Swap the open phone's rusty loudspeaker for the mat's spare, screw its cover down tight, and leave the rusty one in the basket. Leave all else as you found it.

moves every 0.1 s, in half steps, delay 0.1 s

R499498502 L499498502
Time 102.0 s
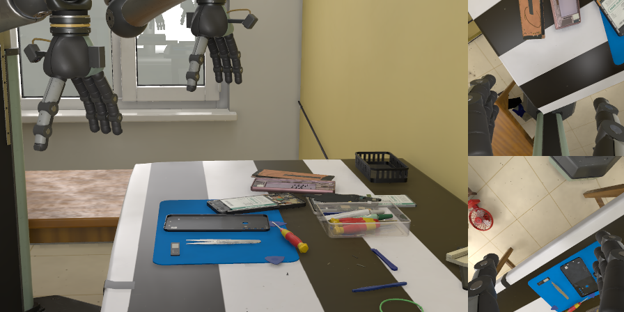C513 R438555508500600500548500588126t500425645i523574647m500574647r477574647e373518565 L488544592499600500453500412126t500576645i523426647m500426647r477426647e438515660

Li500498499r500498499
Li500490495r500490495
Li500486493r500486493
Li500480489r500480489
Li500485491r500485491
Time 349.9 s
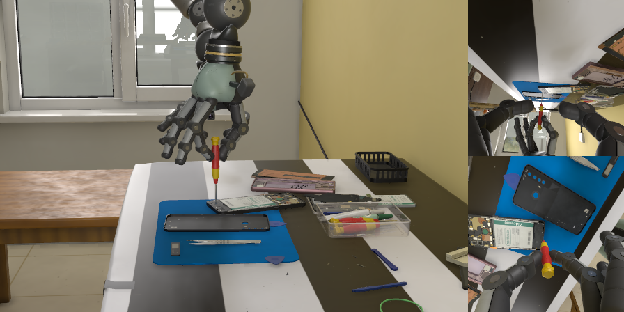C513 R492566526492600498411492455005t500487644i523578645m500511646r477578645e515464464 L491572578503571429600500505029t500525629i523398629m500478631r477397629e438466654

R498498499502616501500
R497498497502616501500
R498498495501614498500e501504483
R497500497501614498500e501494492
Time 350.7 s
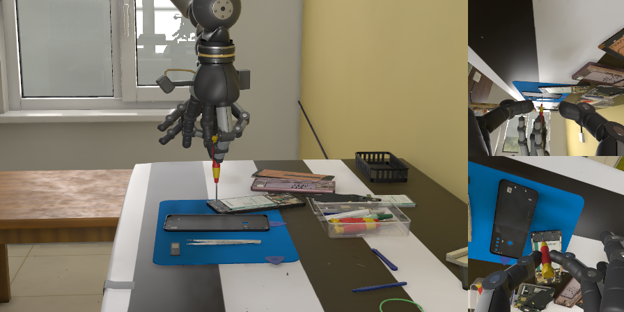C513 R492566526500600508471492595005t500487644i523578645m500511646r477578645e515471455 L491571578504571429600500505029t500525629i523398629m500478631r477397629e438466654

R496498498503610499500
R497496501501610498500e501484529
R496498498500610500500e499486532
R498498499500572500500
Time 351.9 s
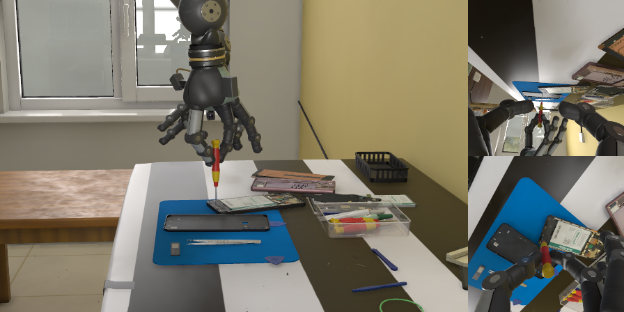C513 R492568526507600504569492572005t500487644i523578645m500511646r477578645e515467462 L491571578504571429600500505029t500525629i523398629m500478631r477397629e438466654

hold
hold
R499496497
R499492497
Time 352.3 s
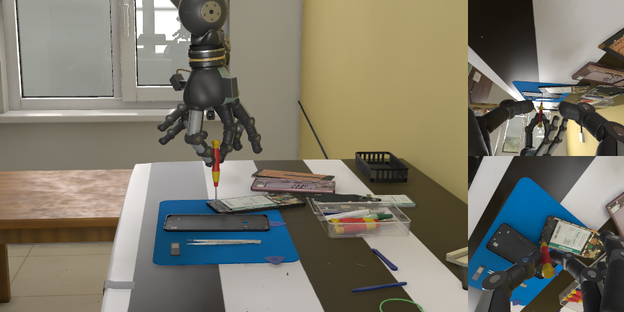C513 R492567526507600505569492572005t500487644i523578645m500511646r477578645e515467462 L491572578504571429600500505029t500525629i523398629m500478631r477397629e438466654

R499492497
hold
hold
hold
R500500500
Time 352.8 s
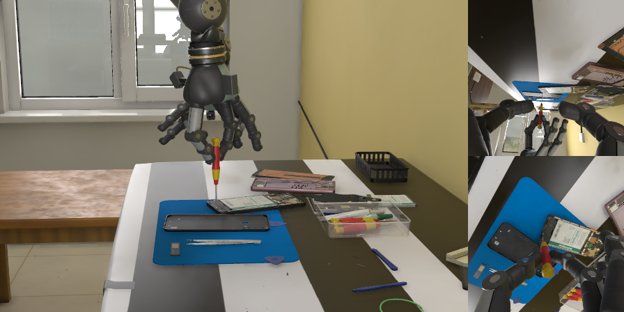C513 R492566526507600504569492572005t500487644i523578645m500511646r477578645e515466462 L491571578504571429600500505029t500525629i523398629m500478631r477397629e438466654

R500504500
R498506499
R498506499
R498504499
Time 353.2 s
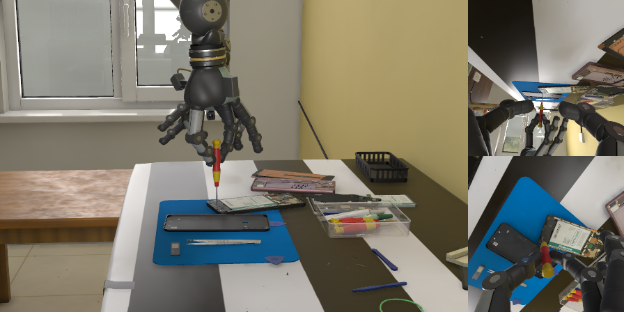C513 R492567526507600504569492572005t500487644i523578645m500511646r477578645e515467462 L491571578504571429600500505029t500525629i523398629m500478631r477397629e438466654

hold
hold
R499504497500452500500
R500504496500404500500e504478485
R501504494500384500500
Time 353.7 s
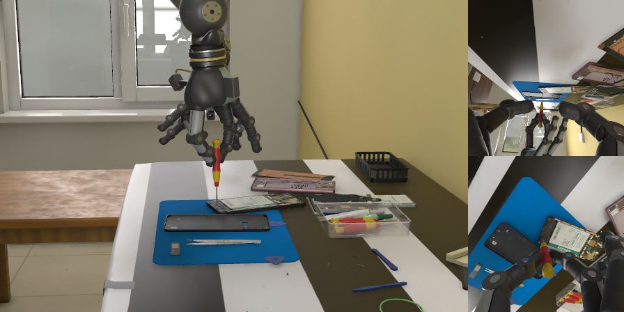C513 R492568527507600505559492580005t500487644i523578645m500511646r477578645e515467462 L491572578504571429600500505029t500525629i523398629m500478631r477397629e438466654

R500504496499384502500
R502504496499380502500e500474500
R501504498499380502500 Le504500500
R501504498500382500500e499466517
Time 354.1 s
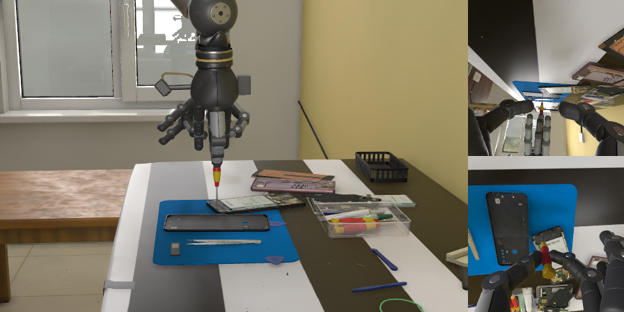C513 R492568526500600509477491597005t500487644i523578645m500511646r477578645e515460459 L491571578503571429600500505029t500525629i523398629m500478631r477397629e439465654

R499504497500384500500
R499504497500382500500
R499504497497380501500e492468540
R501504498498382499500
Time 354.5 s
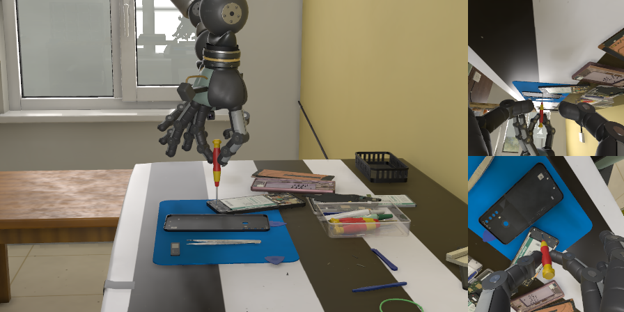C513 R492568527494600506411492545005t500488644i523578645m500511646r477578645e515453464 L491571579504571429600500505029t500525629i523398629m500478631r477397629e438466654

R500502500500382500500e485464550
R499502497499382502500e489478541
R499504497498382499500e494504530
R498504499500382500500e493510527
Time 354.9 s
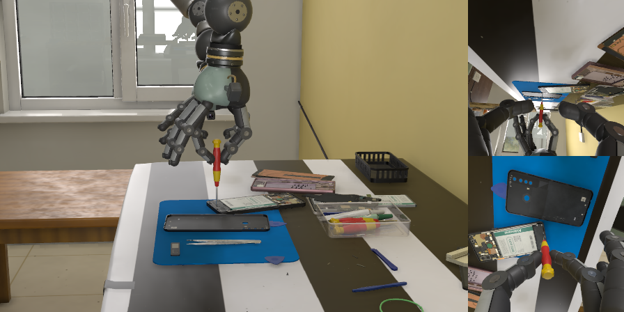C513 R493568527491600499409492460005t500487644i523578645m500511646r477578645e512446473 L491571579504571429600500505029t500525629i523398629m500478631r477397629e438466654

R496502498500382500500e495508522
R496502498498380499500e497516518 Le500502500
R496504498498382499500e500520511
R496504498499384502500e499518508
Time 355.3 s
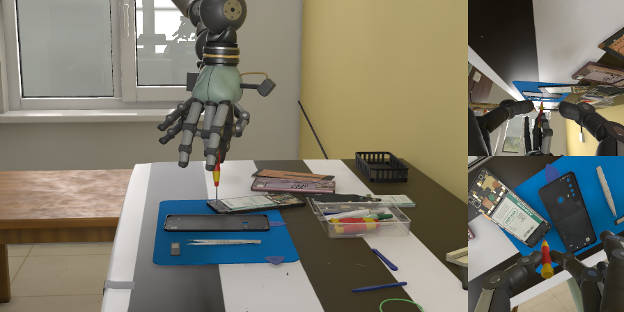C513 R492568527496600493473492404005t500487644i523578645m500511646r477578645e511448477 L491571578504571429600500505029t500525629i523398629m500478631r477397629e438466654

R496504498500384500500e503526497
R497504497500380500500e502528494
R497504497498382499500e502516496 Le503502499
R498502495498382499500
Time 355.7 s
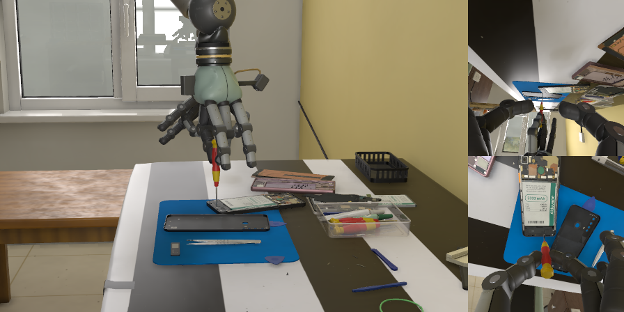C513 R492568527503600493556492417005t500487644i523578645m500511646r477578645e512452477 L491572578504571429600500505029t500525629i523398629m500478631r477397629e438466654

R497504497499382502500e502498494
R496504494499384502500e503500488
R498502495500392500500
R498498495500432500500
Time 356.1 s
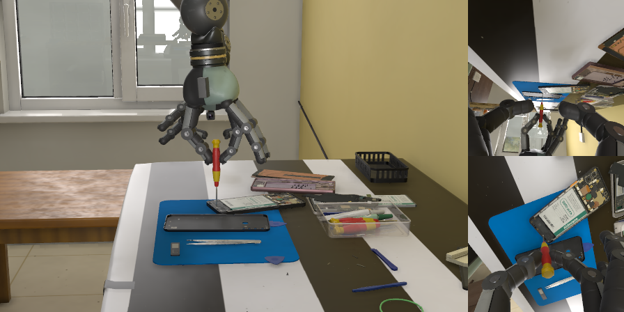C513 R492568527508600498599492491005t500487644i523578645m500511646r477578645e512451476 L491572578504571429600500505029t500525629i523398629m500478631r477397629e438466654

R499492497500482500500
R498490499500544500500
R498492499501594498500
R498496499501614498500
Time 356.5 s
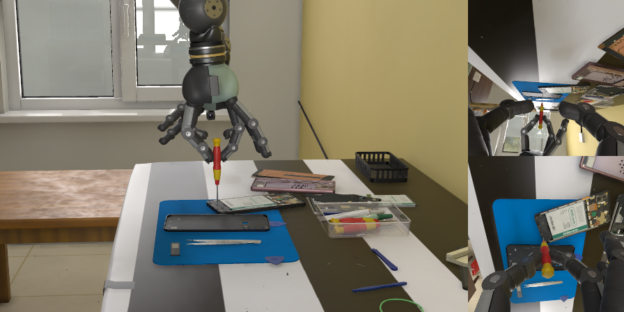C513 R492566526508600499599492507005t500487644i523578645m500511646r477578645e512449475 L491572578503571429600500505029t500525629i523398629m500478631r477397629e438466654

R498496499500616500500
R498498499502618501500e503526493
R500500500501616498500
R501500498501618498500
